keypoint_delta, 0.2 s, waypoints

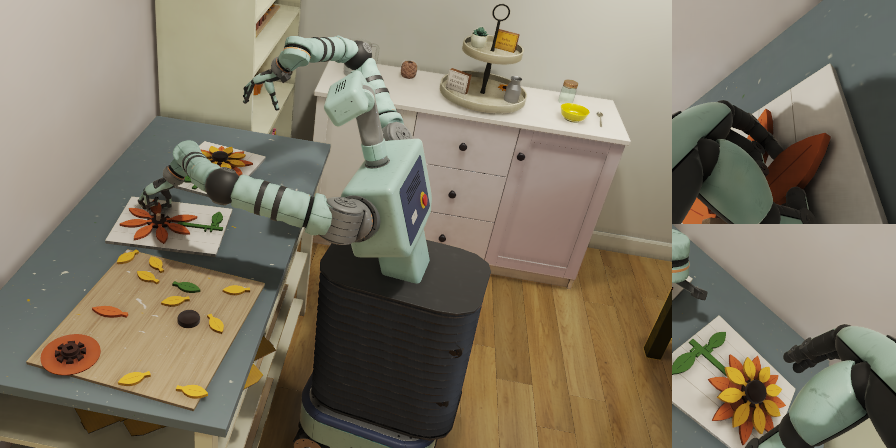R -133 874 1899, 0 100 0, -94 0 34, 81, tips 13 -10 103, 18 89 104, 3 90 105. L -416 1163 1725, 0 100 0, 94 0 33, 17, tips 13 -18 91, 14 -59 92, 5 -37 57. Base. Camera 1173, 6 56 83, 100 -10 0

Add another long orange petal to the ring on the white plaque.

R500500500500500500500500500t500500500 L501501500495500499504500502t500499499i500503499m500500500 B500500500
